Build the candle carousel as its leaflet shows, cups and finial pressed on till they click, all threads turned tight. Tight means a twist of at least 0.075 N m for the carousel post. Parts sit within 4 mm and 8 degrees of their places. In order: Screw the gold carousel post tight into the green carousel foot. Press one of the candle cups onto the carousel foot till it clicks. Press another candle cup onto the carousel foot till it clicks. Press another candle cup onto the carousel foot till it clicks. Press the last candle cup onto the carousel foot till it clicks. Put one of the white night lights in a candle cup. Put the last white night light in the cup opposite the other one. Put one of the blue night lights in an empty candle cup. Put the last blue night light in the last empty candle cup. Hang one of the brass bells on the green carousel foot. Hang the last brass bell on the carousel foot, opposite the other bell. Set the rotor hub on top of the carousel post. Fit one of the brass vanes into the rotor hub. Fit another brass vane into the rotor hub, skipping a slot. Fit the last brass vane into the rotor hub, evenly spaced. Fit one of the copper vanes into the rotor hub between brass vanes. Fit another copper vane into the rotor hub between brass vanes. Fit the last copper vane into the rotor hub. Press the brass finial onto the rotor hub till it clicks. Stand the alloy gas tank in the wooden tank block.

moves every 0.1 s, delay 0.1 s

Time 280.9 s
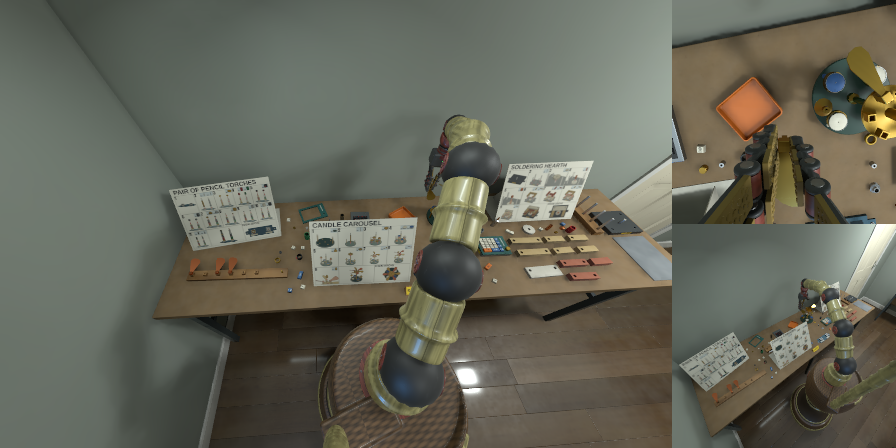C552 R611675439500600500599500488011e571578345

R560493491501520500500
R552495492501518500500
R539500494500514499500
R525506495500511499500
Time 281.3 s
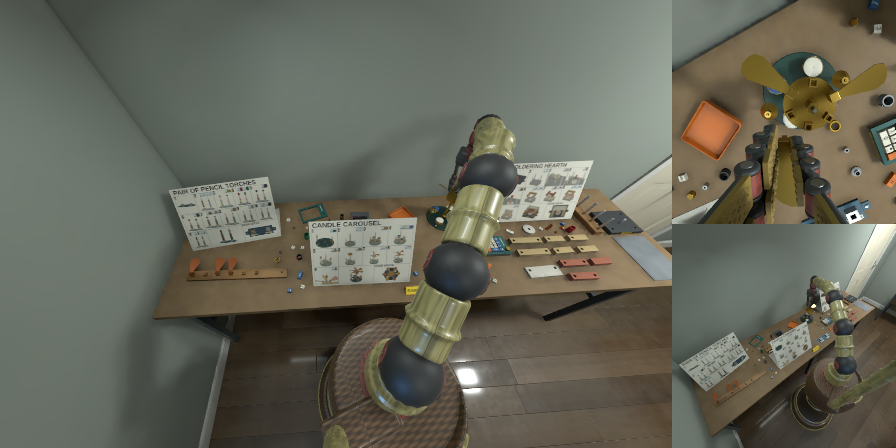C552 R634673436499600501592501461011e583585345

R512510497500507499500
R504509498500504499500
R501506498500502499500
R500503498
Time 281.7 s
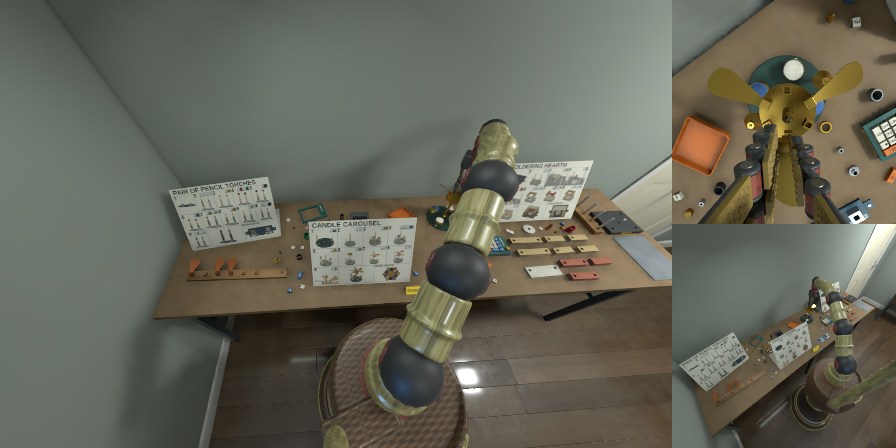C552 R640678436500600500588500453011e587590346

R500501498501501500500
hold
hold
hold
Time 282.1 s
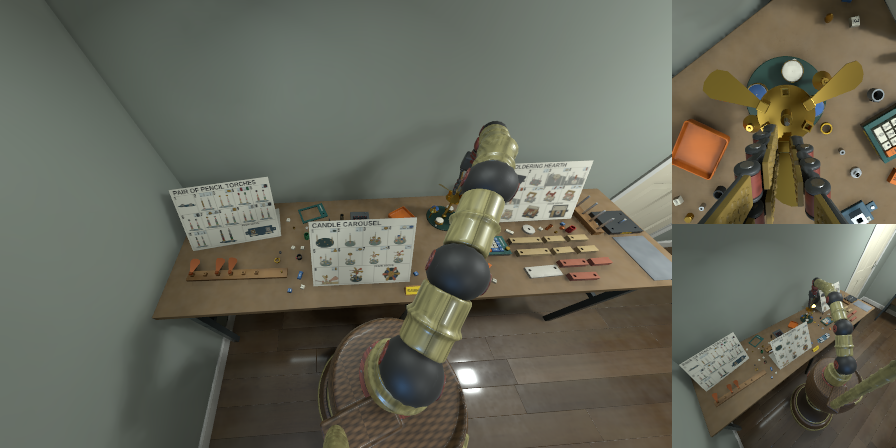C552 R640679436500600501588500452011e587590346

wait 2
R497497498
R496497497
hold
R498498498
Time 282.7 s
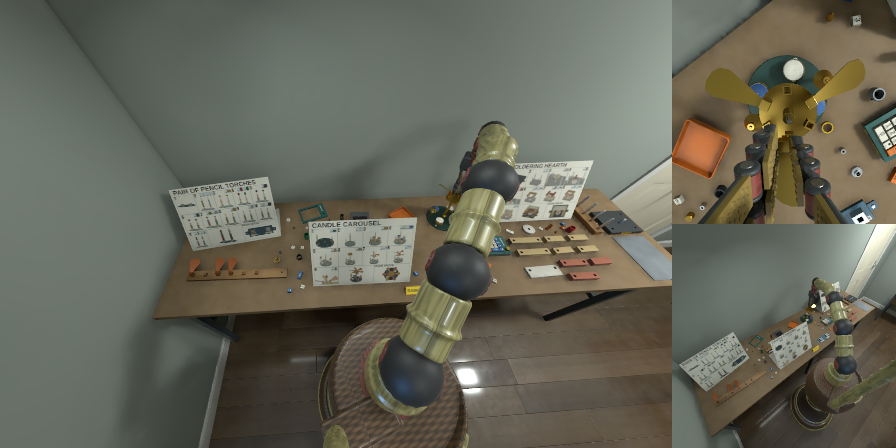C552 R639679436500600501588500452011e587589346

hold
hold
R500501496499499500500
R500505494499499501500
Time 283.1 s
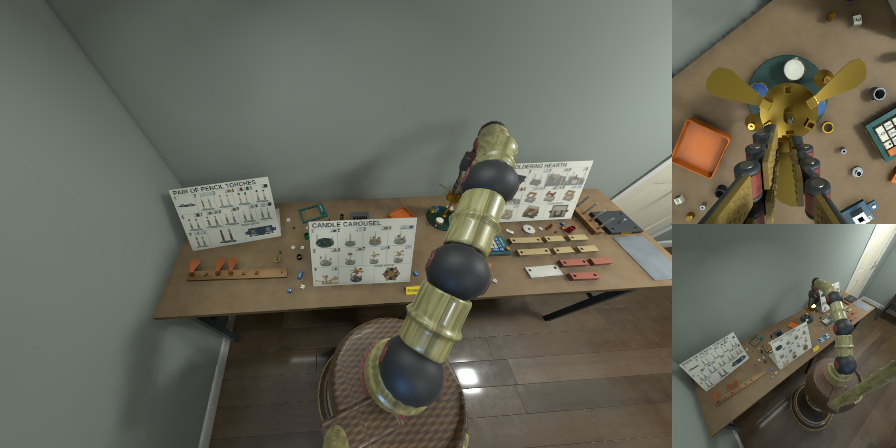C552 R639679436500600501588500452011e587589346

R500507493
R500506493499500501500
R500503494499500501500
R500502496
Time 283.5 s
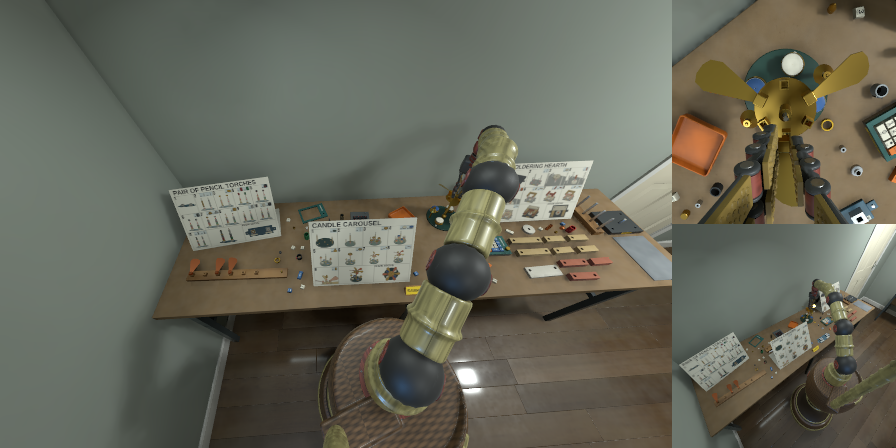C552 R639682434498600499588501453011e588590346

hold
hold
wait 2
R499498497502499502500
R500499497503499504500
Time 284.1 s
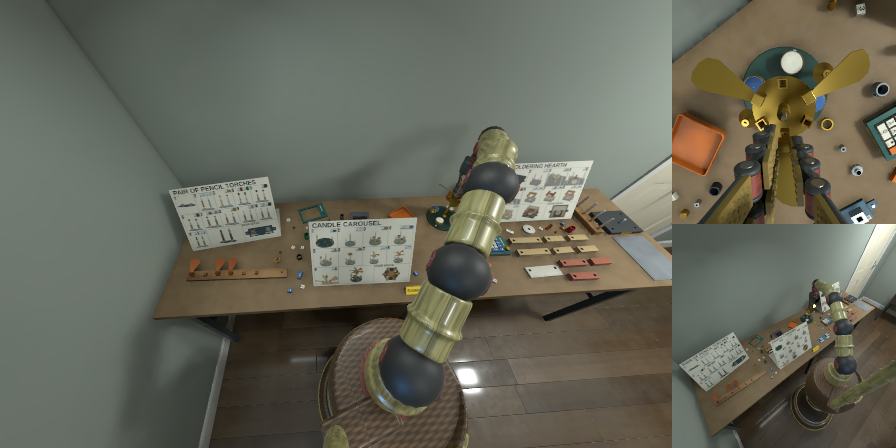C552 R640683433498600499588501453011e588591346

R500501497
R499502498
R498503499
R499503499
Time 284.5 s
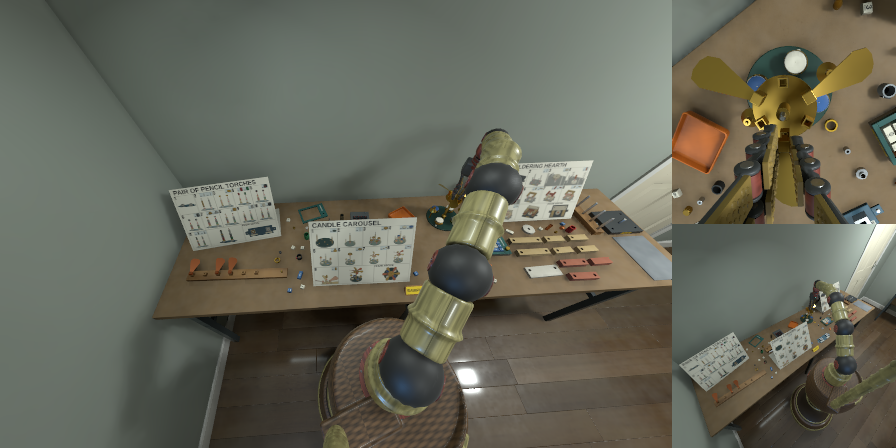C552 R640684433494600501588506453011e589591345

R499504498
R499503498500500501500
R499503498
R499503498
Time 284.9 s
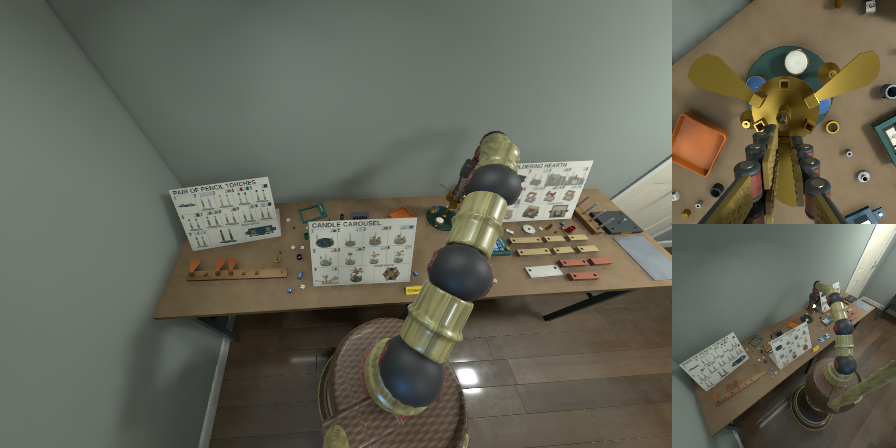C552 R640686433494600501588506453011e590592345

R499504498
R499498498
hold
hold
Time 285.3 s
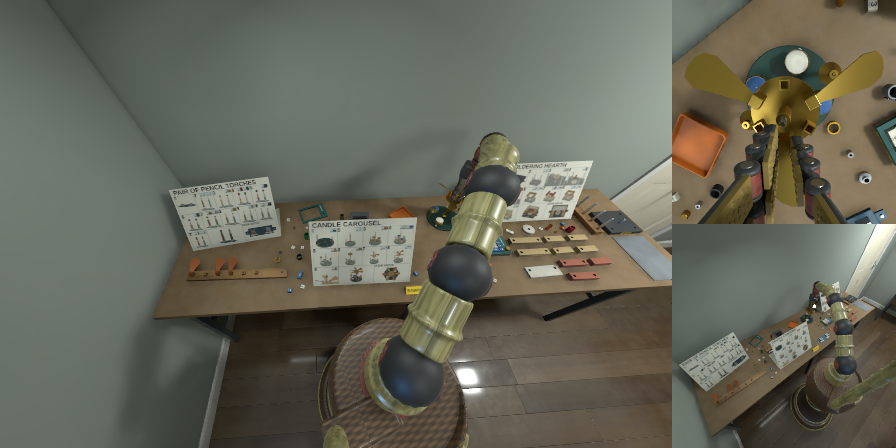C552 R640687433494600501588506453011e590593346

hold
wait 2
R499498498500499500500
R500498498500498500500
R500498498500497500500
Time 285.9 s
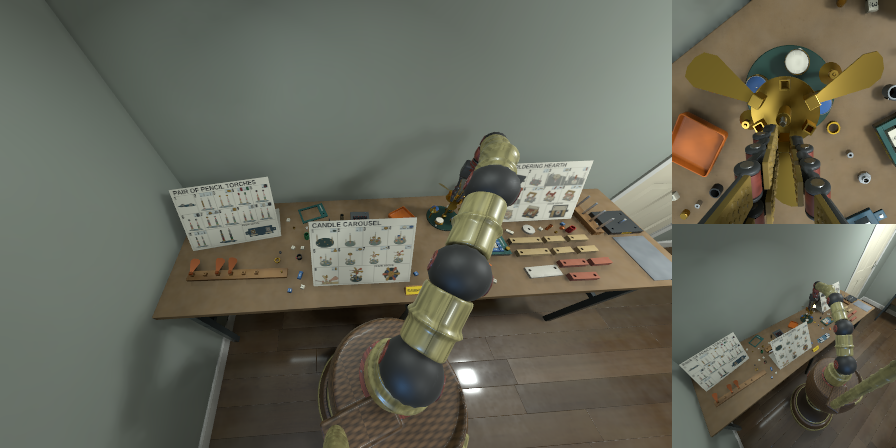C552 R640687433494600501589506454011e590593345

R500498497500497500510
R499498498500498500504
R499498498
hold
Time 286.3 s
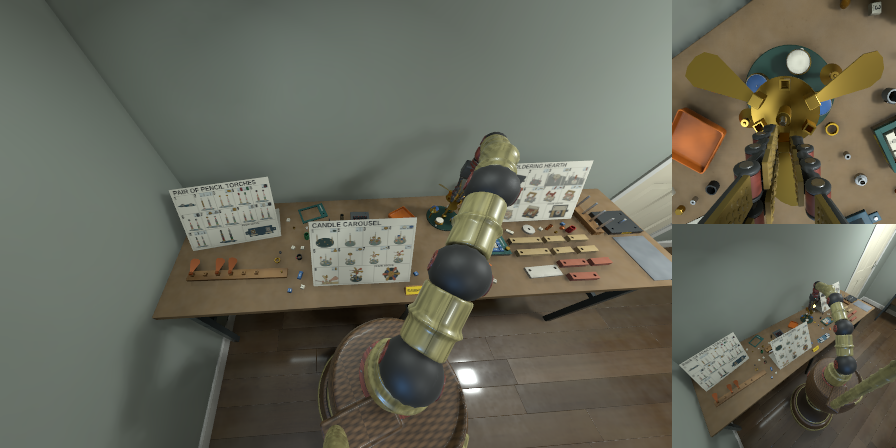C552 R640687433493600500590506457014e590593346

R499496498
R499488498
R497480499501499499530
R482476501501494499500
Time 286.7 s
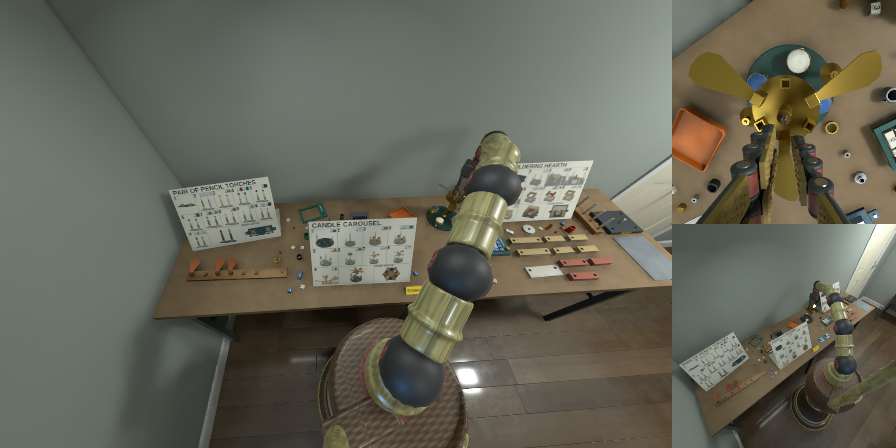C552 R640685433494600501590506457015e590592345

R463480503500488500500
R445489506500482499500
R437499507500478499500
R433504507500477500500
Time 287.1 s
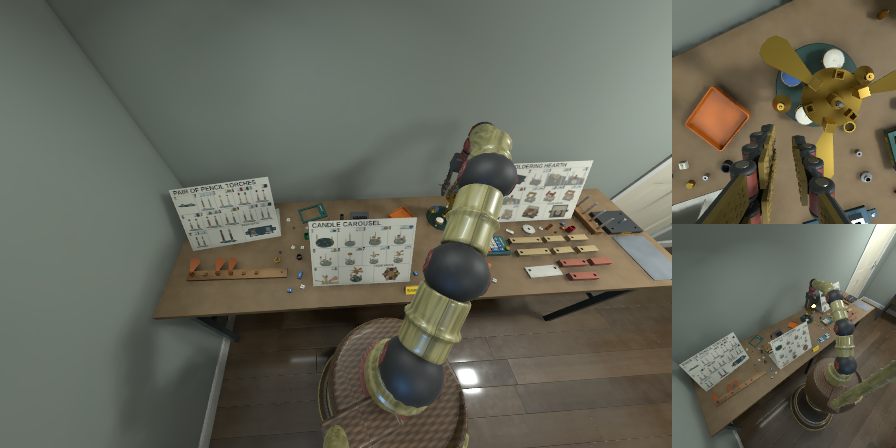C552 R623679436495600500597505476019e582584345

R434504507500477500500
R435504507501476500500
R434504507501476500500
R433504507501477500500
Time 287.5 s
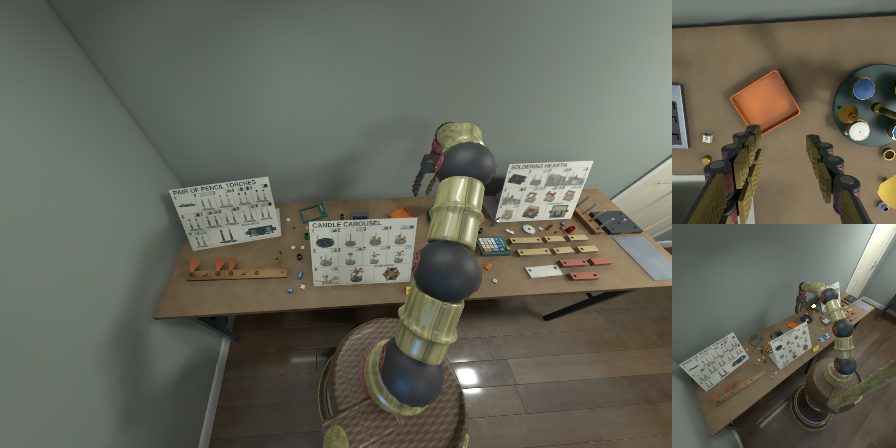C552 R596682439496600499599504510045e569578345

R433503507501477500500
R433504507500477500500
R434504507500477500500
R434504508501476500500
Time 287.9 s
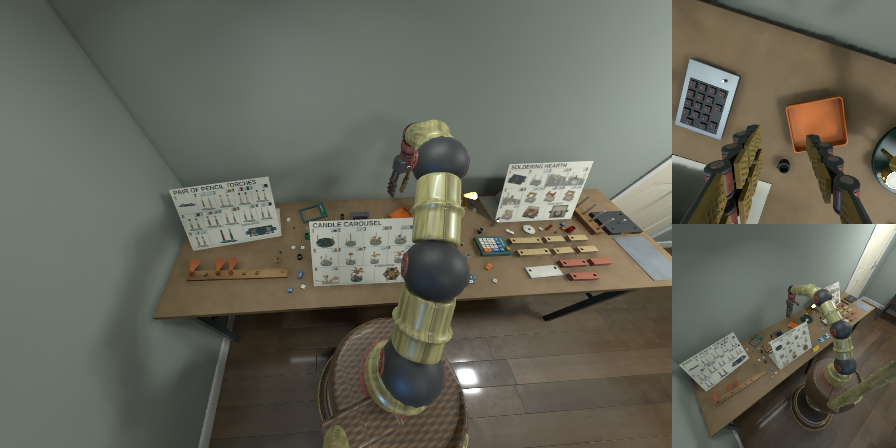C552 R569684443498600498590503543045e555576347

R434504507501476500500
R433504507501477500500
R433504507501477500500
R434504508501477500500
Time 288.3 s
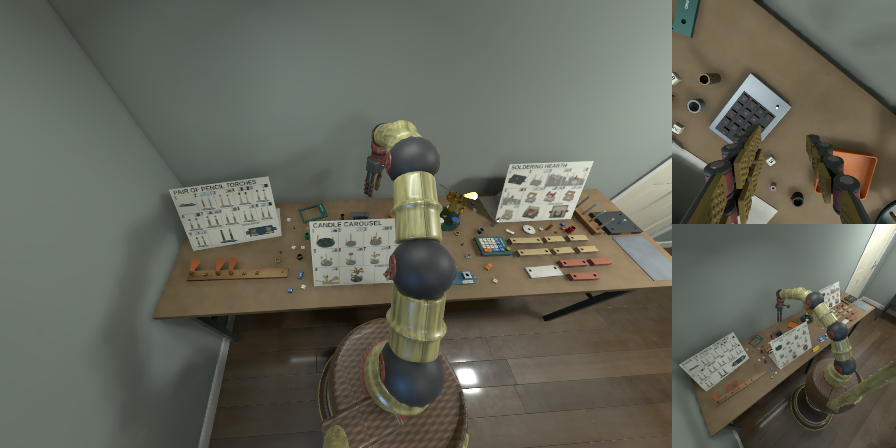C552 R541687447499600499571501571045e542577350

R434505507500477500500
R434505507500477500500
R433505505501476500500
R434504498501476500500
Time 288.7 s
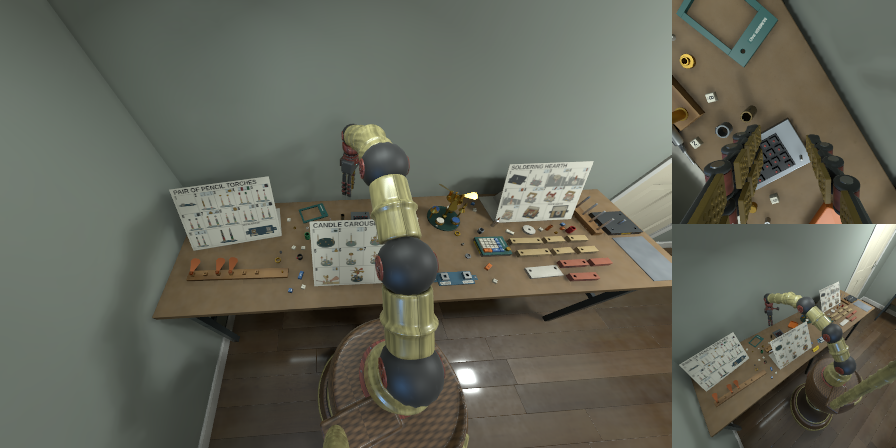C552 R514690451501600498543501590045e528583353

R435504488501475500500
R440504475501475500500
R444504465501476501500
R448504458500476501500
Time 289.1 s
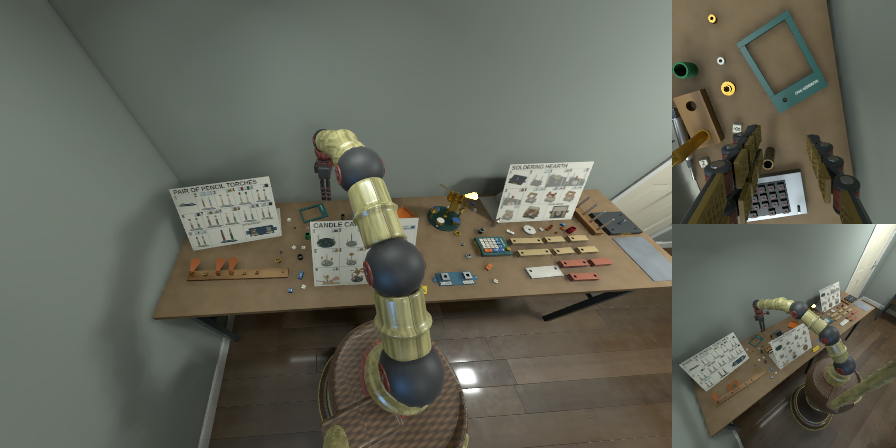C552 R488693444502600500508500600045e515584351

R450504456500477501500
R450505456499477501500
R450505456499477501500
R450505456499477501500
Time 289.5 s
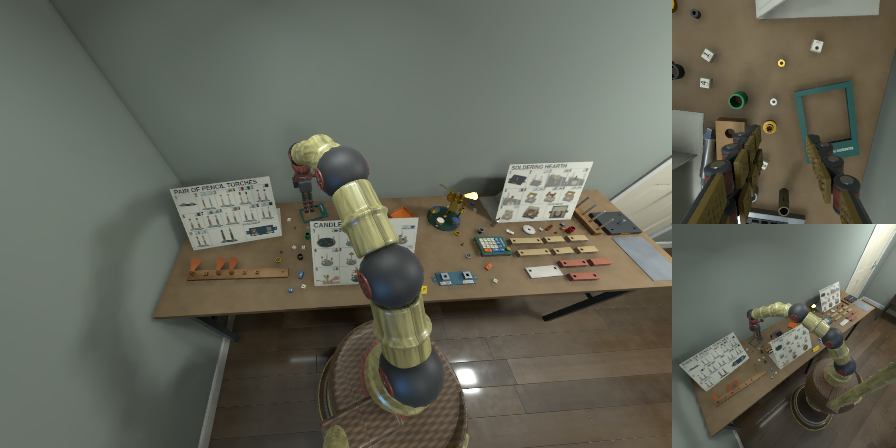C552 R466695427502600501474500597045e505578342

R451505456499476501500
R451504456499476501500
R451504456499477501500
R451504456499477501500
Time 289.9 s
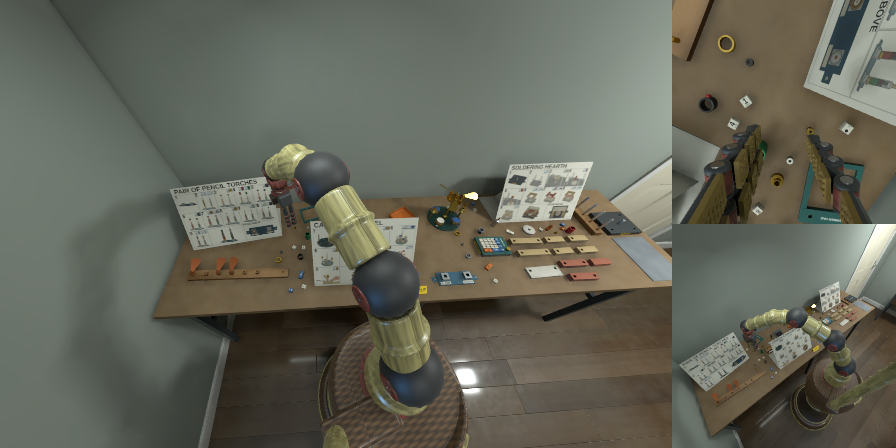C552 R445698409501600501443500582045e495575333

R451505456499477501500
R451505456500477501500
R451504456500477501500
R451504456499476500500
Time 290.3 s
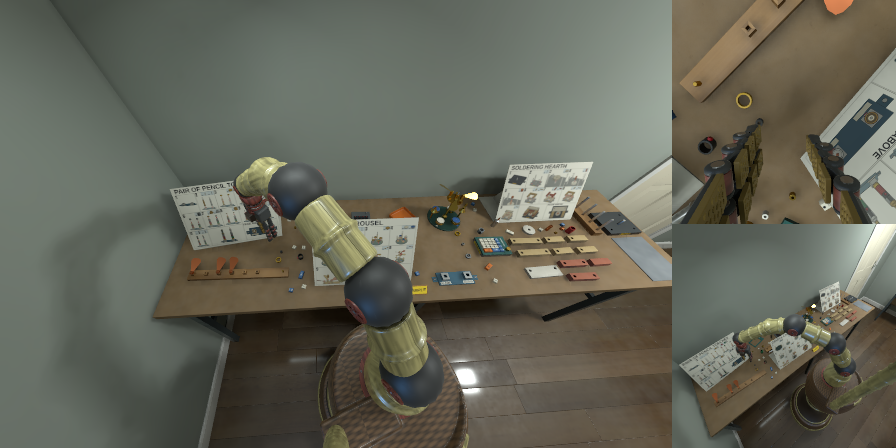C552 R424701391501600501419500559045e484575325

R451504456499476500500
R451505456499477501500
R452505457499478502500
R456504461499479501500
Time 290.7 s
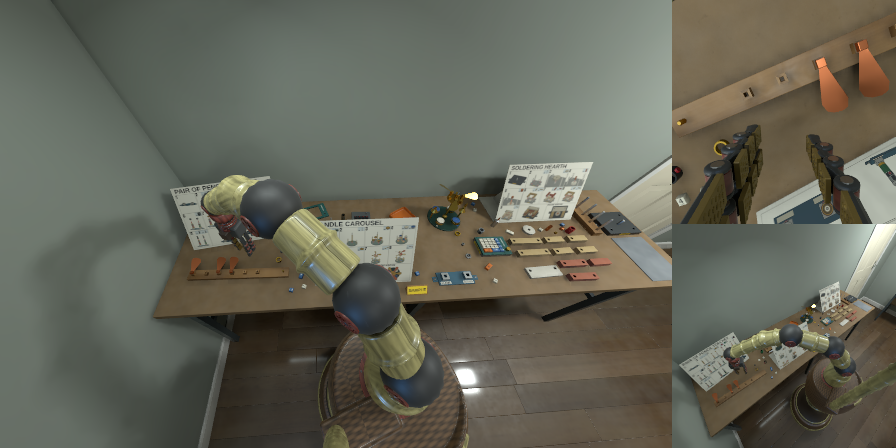C552 R403703373502600500404501528045e473578317

R462505466500481501500
R473510475500485501500
R484514484499489501500
R493513492499493501500
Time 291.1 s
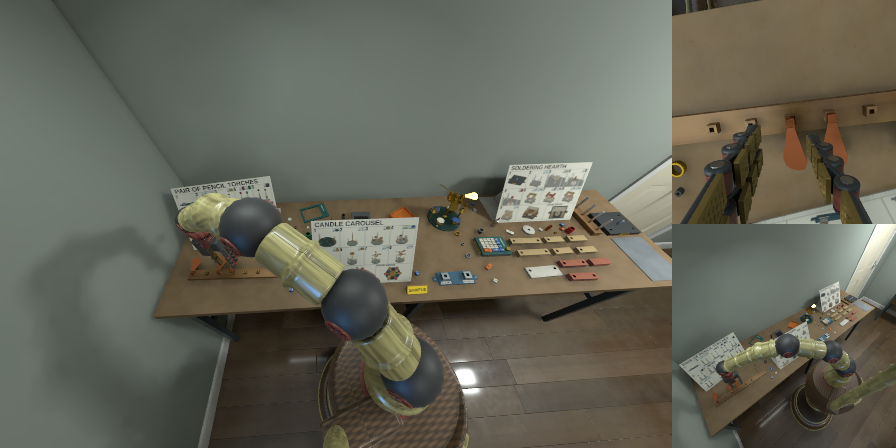C552 R388707361502600501400502503045e464583311

R498510497500496501500
R501506499500498501500
R501503499500499501500
hold
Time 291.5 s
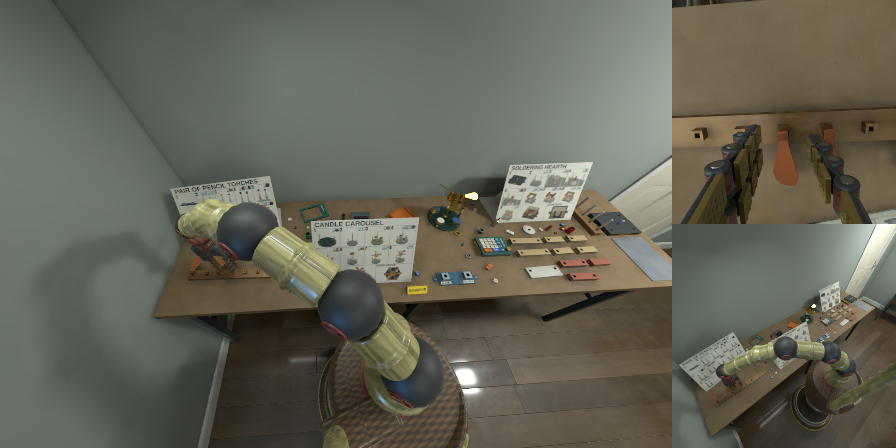C552 R386712359501600500400501497045e462586311

hold
R502498500
hold
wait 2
R502498500
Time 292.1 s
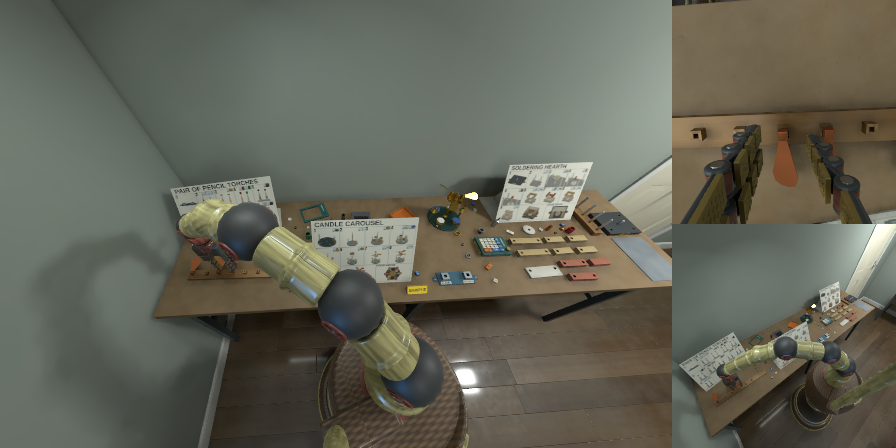C552 R386712359501600500400501497045e462587311

R504498500
hold
hold
hold
R501506500500500500483
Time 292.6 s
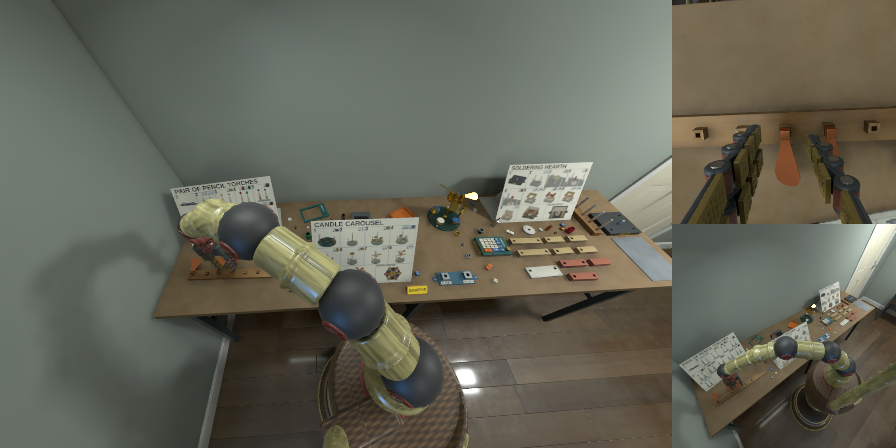C552 R387712360500600500400500497045e462586311

R501514500
R502519500
R501517500
R501511500
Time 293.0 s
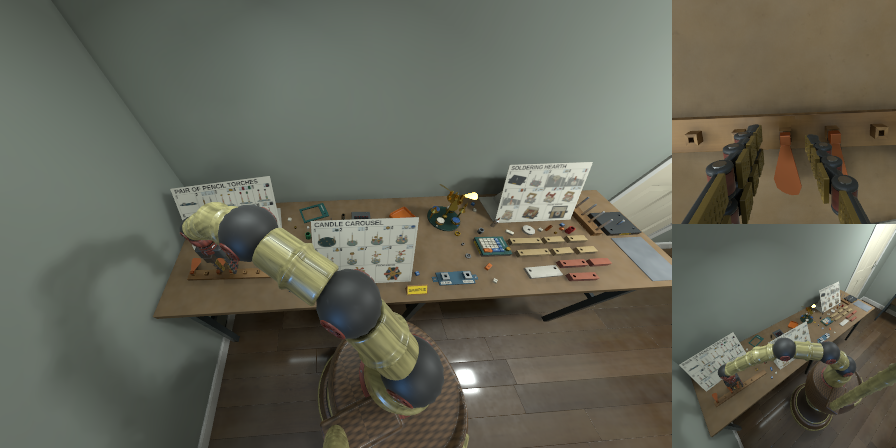C552 R387718360501600500400501497040e461590312

R501505499
hold
R502499499
hold
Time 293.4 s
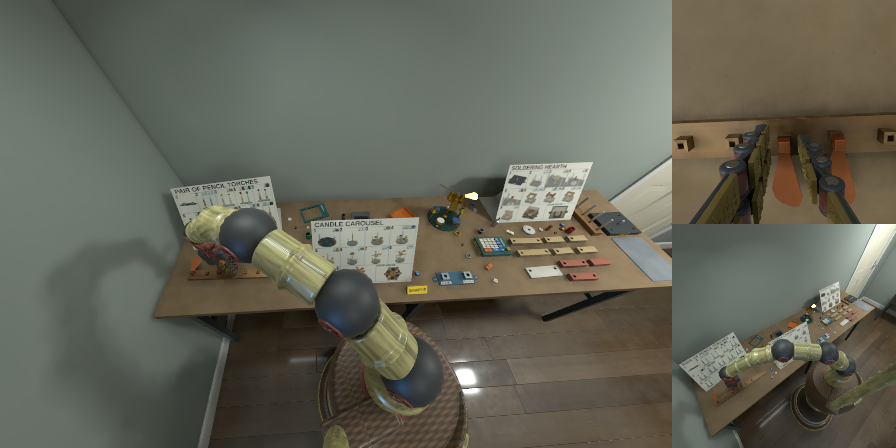C552 R387722360501600500400501497028e460592313

hold
hold
R501498500500500501480
hold
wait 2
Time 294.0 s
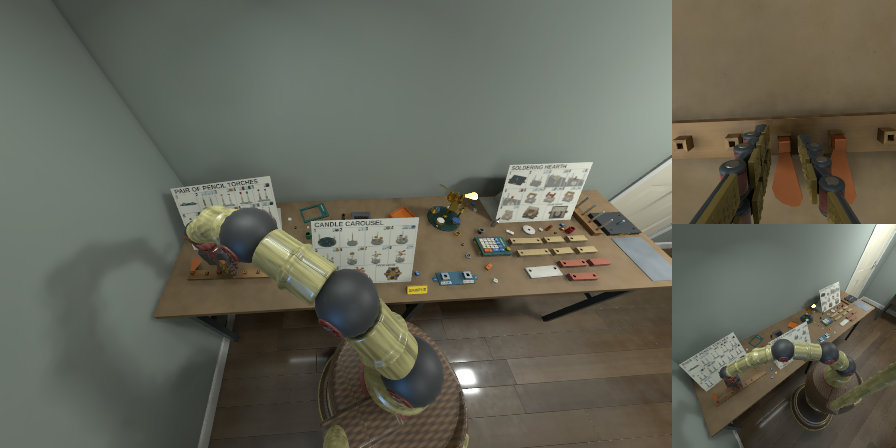C552 R387722360500600500400500497028e460592313

hold
hold
hold
hold
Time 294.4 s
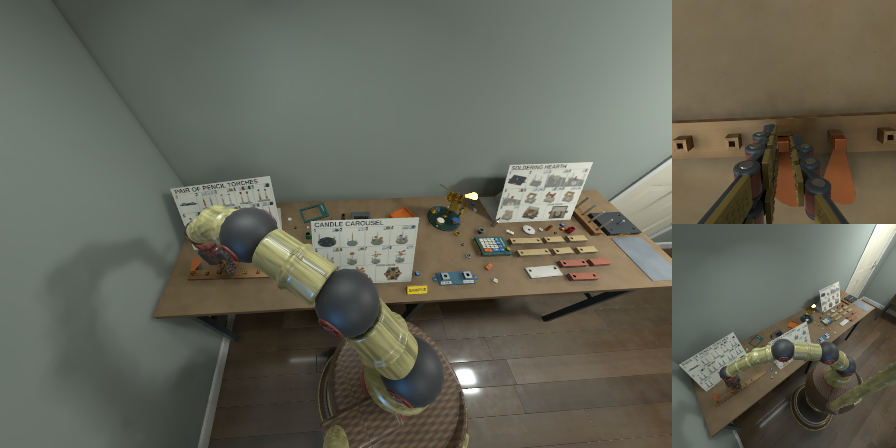C552 R387722360500600500400500497012e460592313

R501498499500500500497
R501496499502500499497
R501494499503501499497
R501490499502501500497
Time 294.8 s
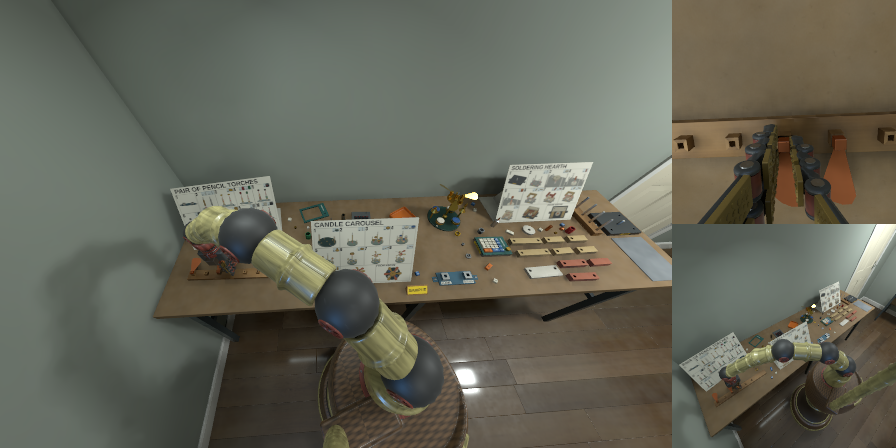C552 R387721360501600502400501497011e460592312

R501488499501500500504
R501487499
R501488499
hold
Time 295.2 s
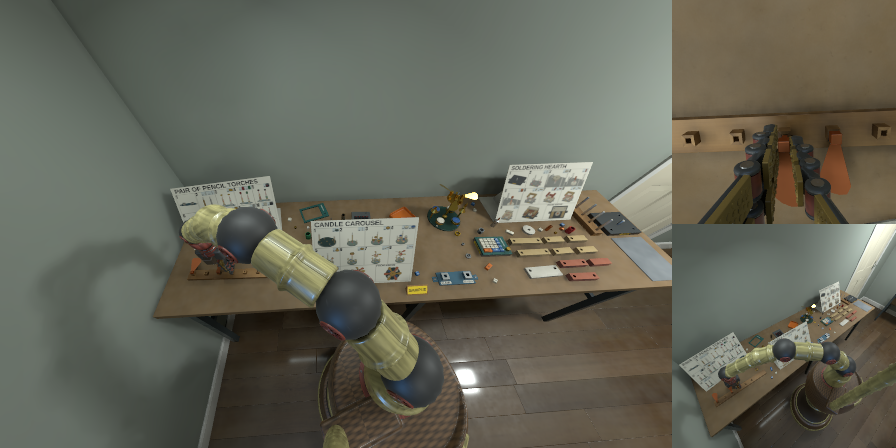C552 R387717360501600503400501497011e460590311

R502496500
hold
hold
R502488499
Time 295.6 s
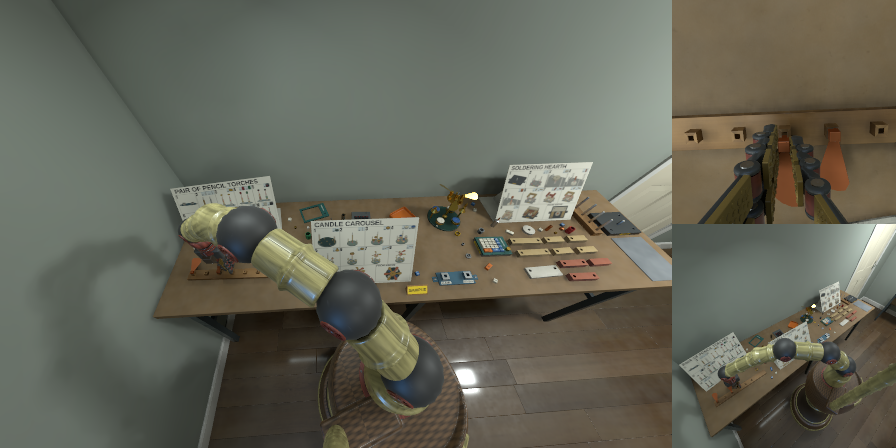C552 R387716360501600503400502497011e461589311

R502477499
R501459499
R501446499
R502435500
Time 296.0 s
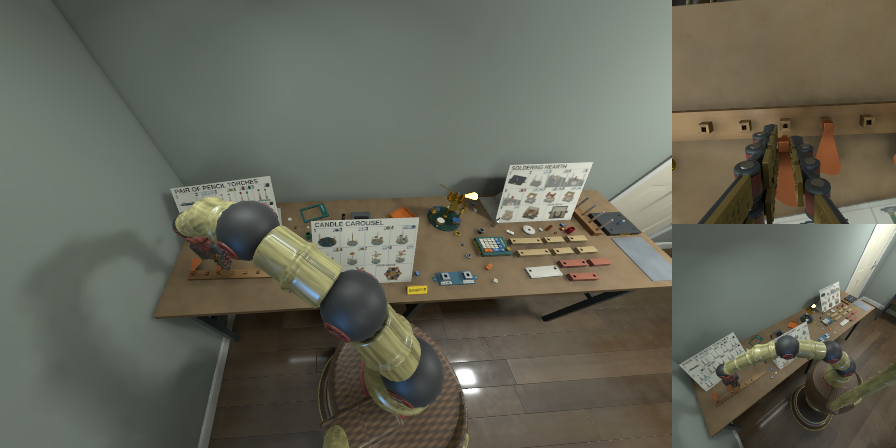C552 R387705360501600503400501497011e463584309

R506434502499502500500
R520444509499510500500
R536459517499520499500
R550476524500528499500
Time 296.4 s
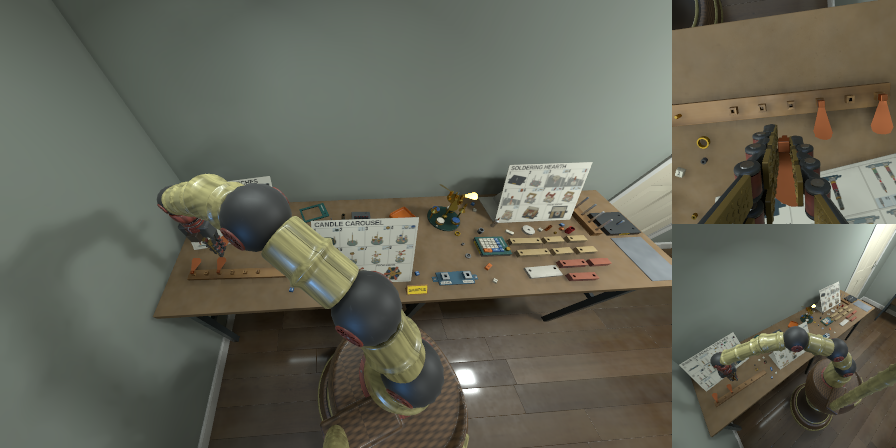C552 R392682363501600503400501507011e471571307

R558488528500532500500
R562496530500534500500
R563497530500534499500
R562496530500534499500
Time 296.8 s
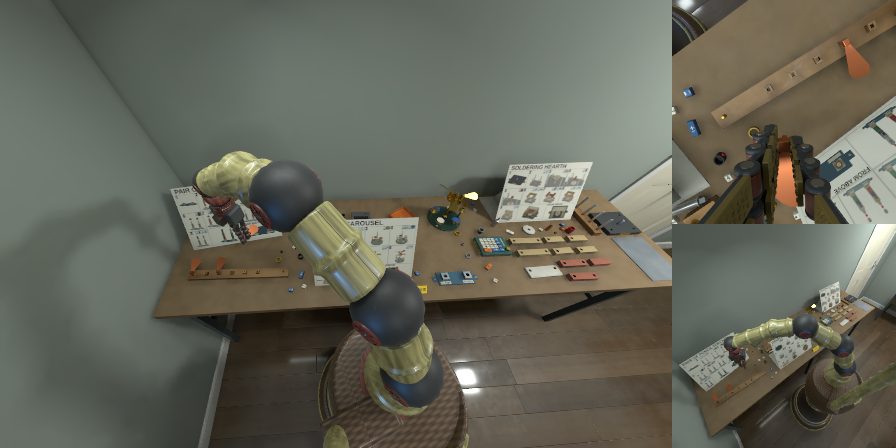C552 R415677374501600502414500551011e484562309

R562497529500534499500
R562496529501534499500
R562496530501534499500
R561496530500533500500
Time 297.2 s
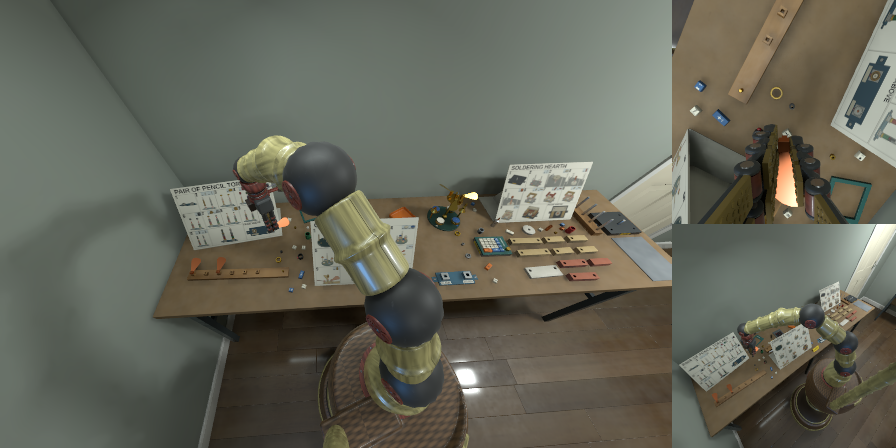C552 R440677386502600501448500585011e496557313

R562497529500533500500
R562497529500534499500
R562496529501534499500
R561496530501534499500
